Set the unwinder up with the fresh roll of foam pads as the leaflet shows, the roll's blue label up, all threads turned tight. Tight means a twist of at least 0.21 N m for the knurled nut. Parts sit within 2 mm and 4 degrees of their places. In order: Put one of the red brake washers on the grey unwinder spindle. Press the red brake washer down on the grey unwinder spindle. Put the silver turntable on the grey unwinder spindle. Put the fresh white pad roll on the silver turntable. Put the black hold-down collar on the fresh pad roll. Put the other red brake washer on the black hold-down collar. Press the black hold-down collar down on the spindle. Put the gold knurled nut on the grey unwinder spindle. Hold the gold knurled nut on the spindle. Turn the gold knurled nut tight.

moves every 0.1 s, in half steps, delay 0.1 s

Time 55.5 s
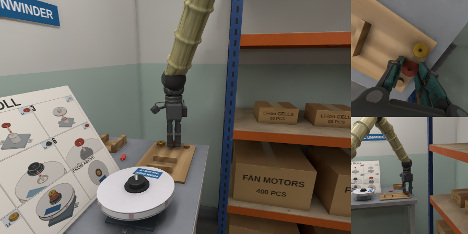C517 R497576437500600500496500600037e534427366

R501418496e521450471
R494410475500494500500e521440457
R488420447500486498500e517440446
R485450420500478498500e511448443
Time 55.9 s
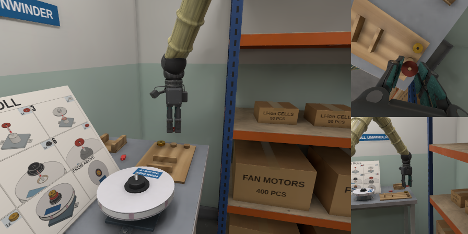C517 R497562435499600500495500600037e538418361

R484480402498472500500e505458446
R481498392498470500500e501466447
R480500389498470500500e500470449
R480500389500470500500e500472451
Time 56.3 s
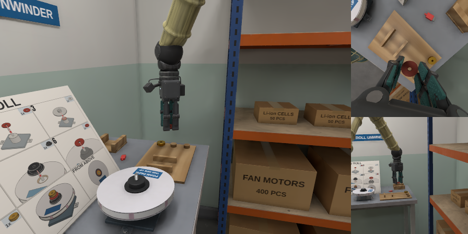C517 R493555412500600500473500596037e539407345

R480500389500468500500
R480502391498468500500
R478502389498470500500
R478502389498470500500
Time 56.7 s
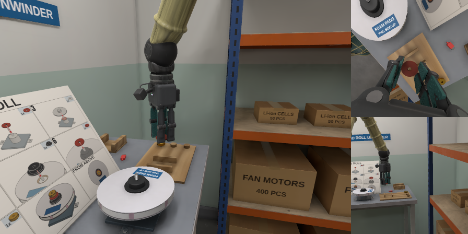C517 R489556391500600501453499588037e538402337

R480500391498470500500
R482500400498472500500
R484502410498474500500e502488466
R487502433500480500500e504492478
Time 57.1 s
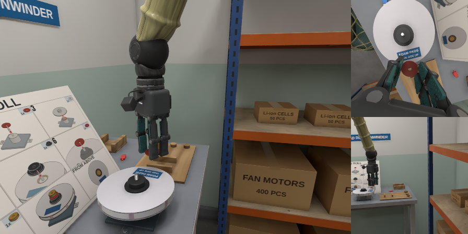C517 R484556368500600501435500576037e537399325

R493500458500488500500e502496488
R497500481e502498498
R499500496e502500502
R500500500498500502500e502500502
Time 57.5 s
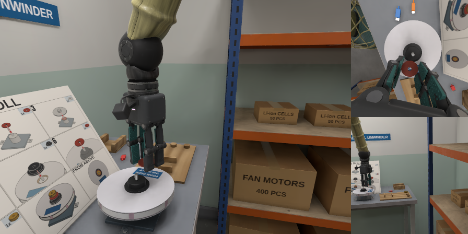C517 R482556358500600501428500569037e537398321

Re500500502
R500500500500500500500
hold
hold
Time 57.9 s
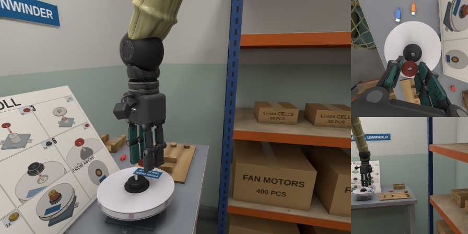C517 R482556358500600500428500569037e537398321

hold
R493500493
R485502483
R476504474e490506496
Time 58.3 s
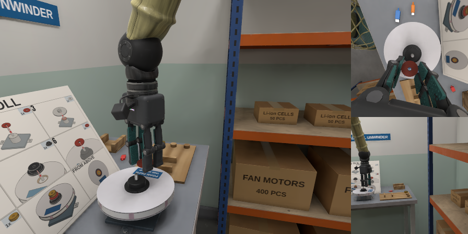C517 R481556357500600500428500569037e537398321

R474506471e495506507
R483510483e494508509
R493514493e492508509
R498514498e496508513
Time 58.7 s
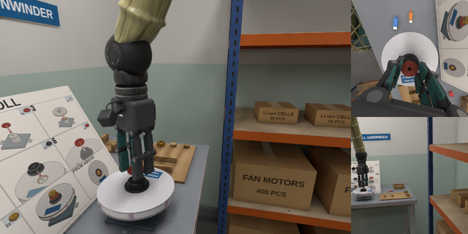C517 R477559352500600500428500569037e534400321

R500514498e497508516
R500514498e497508518
R500514500e495508517
R500514500e494508513
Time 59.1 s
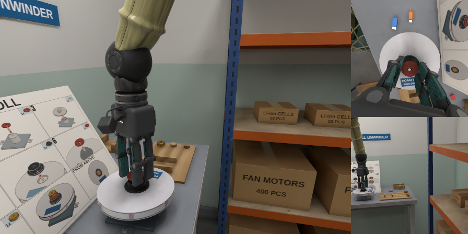C517 R477561352500600500428500569037e534401324

R500512500e495508507
R500506500
R500504500
R502504500
hold
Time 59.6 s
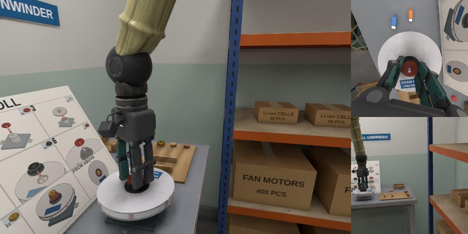C517 R477563352500600500428500569037e533402326

R500504500500500500519
hold
hold
R500500500
hold
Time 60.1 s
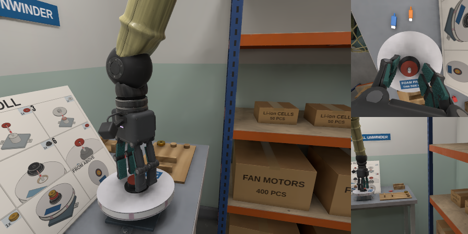C517 R477564352500600500428500569056e533403326

hold
hold
R500488500
R500474502
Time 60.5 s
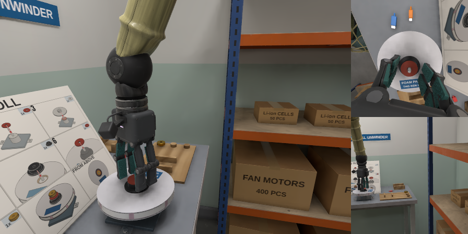C517 R477563352500600500428500569056e533403326

R503458521500504500500
R505454545500508500497
R506476576500514500500
R508504597500518500500
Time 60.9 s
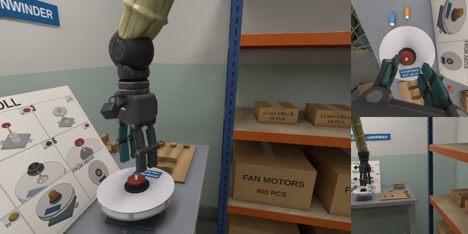C517 R478555359500600500431500572053e538399326

R509516605500520500500e500524561
R509518605500520500500e500528563
R511516605502520500500e496530558
R511516605502518500497e497530556
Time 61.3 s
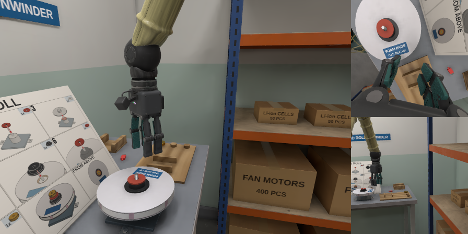C517 R480558382500600499442500582053e539403338

R509516605502518500500e499532557
R509518605500520500500
R509516605502520500500
R509516605502520500500
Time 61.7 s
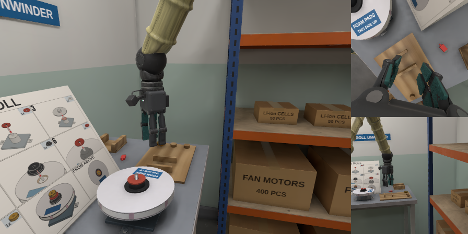C517 R482562405500600499455501589050e539410351

R509516603502518500500
R509516603502518500500
R508516597502518500497e502542551
R509514583500516500500
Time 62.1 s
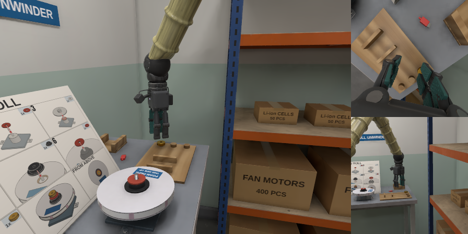C517 R484565427500600500468500595050e538419363

R504508560502510500500
R500504536502506500500
R500500514
hold
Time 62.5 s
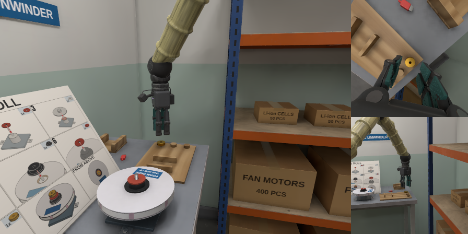C517 R485567439500600499475501597047e539426370

hold
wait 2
R498500498
hold
hold
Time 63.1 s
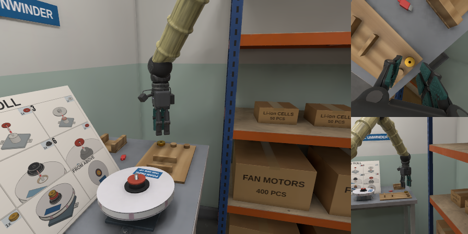C517 R485567439500600500474500597047e539426370

hold
R498510500
R498522500
R498534500
R498538500
